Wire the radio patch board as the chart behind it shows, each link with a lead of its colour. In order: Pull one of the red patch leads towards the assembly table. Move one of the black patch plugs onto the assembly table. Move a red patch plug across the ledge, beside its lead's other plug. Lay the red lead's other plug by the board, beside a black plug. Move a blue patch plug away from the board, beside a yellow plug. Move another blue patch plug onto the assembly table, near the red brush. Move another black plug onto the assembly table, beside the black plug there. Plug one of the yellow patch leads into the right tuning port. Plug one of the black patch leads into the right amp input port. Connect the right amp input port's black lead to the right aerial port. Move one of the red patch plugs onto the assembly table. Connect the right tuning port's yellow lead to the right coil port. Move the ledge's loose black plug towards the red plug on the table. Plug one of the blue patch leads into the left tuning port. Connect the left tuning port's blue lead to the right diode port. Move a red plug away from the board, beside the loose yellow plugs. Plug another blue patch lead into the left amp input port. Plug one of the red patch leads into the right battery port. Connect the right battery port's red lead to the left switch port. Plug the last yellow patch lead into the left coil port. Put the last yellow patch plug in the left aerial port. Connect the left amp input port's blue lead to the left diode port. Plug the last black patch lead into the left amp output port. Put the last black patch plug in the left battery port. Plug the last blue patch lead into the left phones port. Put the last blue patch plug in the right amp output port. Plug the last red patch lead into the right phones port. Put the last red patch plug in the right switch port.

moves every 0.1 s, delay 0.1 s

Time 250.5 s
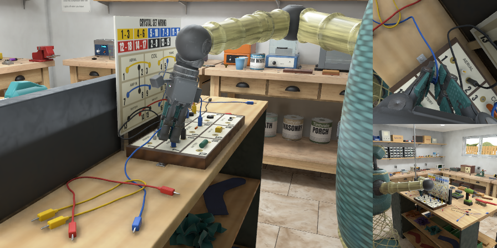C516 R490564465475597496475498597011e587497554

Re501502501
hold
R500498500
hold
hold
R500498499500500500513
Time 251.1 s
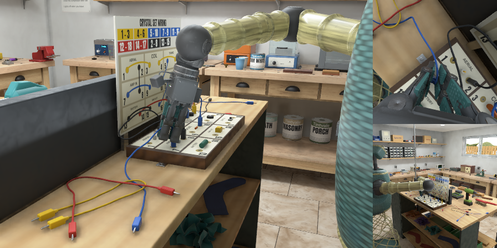C516 R490564465475597495475498597011e588497554

hold
hold
R500501500
R501499500
R502494500
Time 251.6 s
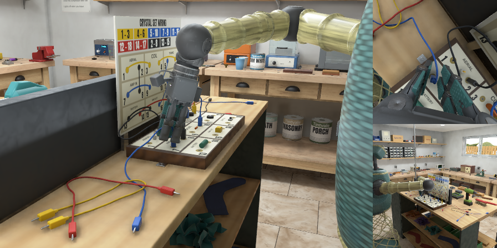C516 R490564465475597495475498597024e588497554

R506487501499500500500
R511480503499500499500
R519474505500500497500e516488503
R526471505501500495500e518487503
R527469505501500494500
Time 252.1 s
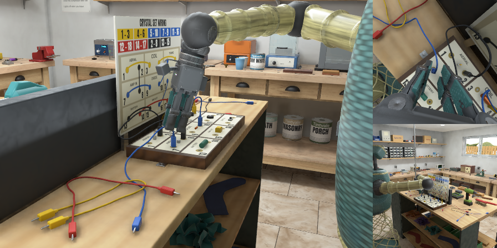C516 R497554467477597495475499597024e595491556

R522466505501500494500
R514468503501500494500e507482498
R508475501501500495500
R503486500
hold
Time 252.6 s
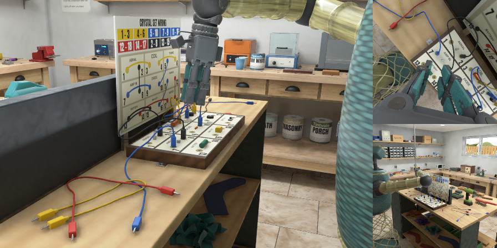C516 R505540469485599496475500597024e599484555

R500499500
hold
hold
R499495496500501499500
R497490492500503499500
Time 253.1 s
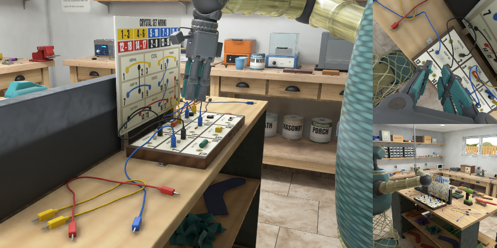C516 R505539469486599497475500597024e599483555

R493485483501505499500
R490484474501507498500e472484487
R486487464500510498500e462483482
R483493458500512497500e455482477
R482501454500512497500e452484474
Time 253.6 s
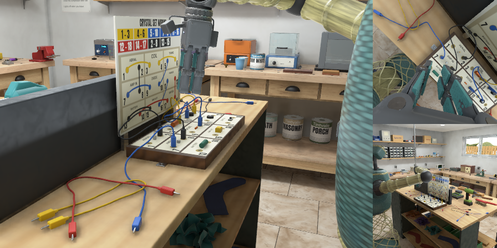C516 R501531456489599499489500599024e582473546

R482510454500512497500e452490473
R484520457500512498500e454496473
R486528460500512498500e456503474
R487535464499512498500e460508476
R488540467499512498500e462512477
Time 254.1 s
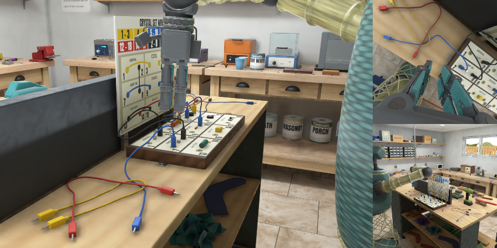C516 R493539435494600501509499600024e562471534

R489541471499512498500e465516478
R490541474499511498500e469518481
R493537480499510498500e475518484
R495531485499509499500e482516489
R497522490499506499500e489512494
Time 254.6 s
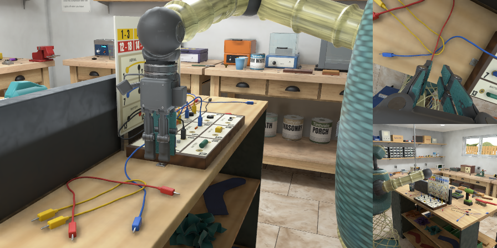C516 R487560420499600501530499595024e545478523

R499514495499504500500e494508497
R499506498
R500502499
hold
hold
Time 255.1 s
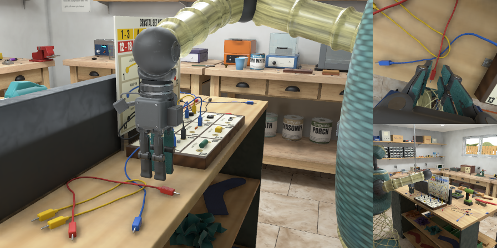C516 R487567417500600500537500593024e541482521

R500502500
R500505500
R500511500
R500514500e498509501
R500516500e497511500
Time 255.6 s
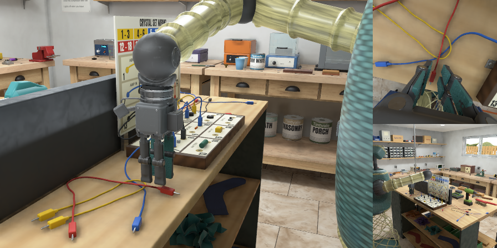C516 R486571417500600500537500593024e541483520

R500515500e497510500
R500511500
R501507500500501500500
hold
R500503500
